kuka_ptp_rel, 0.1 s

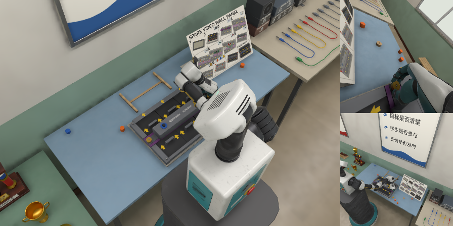R joints 33 14 51 -18 -107 125, 437 -455 53, 0 0 -100, -73 -68 0, 15, tips 7 32 123, 25 59 124, 5 65 125, -10 41 57, -22 41 51. Torso joints 437. Base. Camera -202 369 1367, 43 -37 -82, -66 -75 -1

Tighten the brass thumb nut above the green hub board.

PTP_REL {A1 -0.70, A2 -0.04, A3 1.06, A4 -0.60, A5 0.41, A6 -1.80}
GRIP(1.2)
SET_thumb({thumb_x -9.2, thumb_y -12.9, thumb_z 5.5})
SET_index({index_x 1.5, index_y 3.7, index_z 1.6})
SET_middle({middle_x 0.1, middle_y 8.3, middle_z 4.0})
SET_ring({ring_x 1.1, ring_y 0.2, ring_z 0.3})
